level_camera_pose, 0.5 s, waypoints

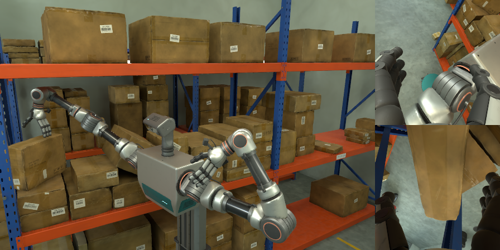R -924 403 1634, -26 96 7, 93 27 -24, 126, tips 0 -85 139, 23 84 141, 0 84 140, -23 84 141. L 28 428 1060, -79 61 12, -5 -25 97, 116, tips 0 68 145, 23 -66 147, 0 -66 147, -23 -66 147. Base. Camera 1997, 0 22 98, 100 0 0
R269601658474596507593527476126t500500500i500500500m500500500r500500500 L507607515421561512495475597116t500500500i500500500m500500500r500500500 B500500500

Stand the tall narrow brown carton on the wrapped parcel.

R266612664477597507594524476126t500499500i500499500r500499500 L507607515421561512495475597117
